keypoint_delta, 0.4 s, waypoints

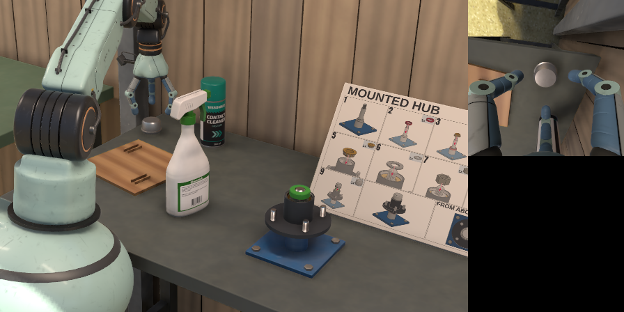R -200 784 1935, 0 100 -1, 82 0 57, 82, tips 0 -49 147, 42 24 146, -42 25 147. Base. Camera 856, 1 43 90, 100 -2 0

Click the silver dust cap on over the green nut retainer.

R500508500498499497504499504t500500500i500500500m500500500
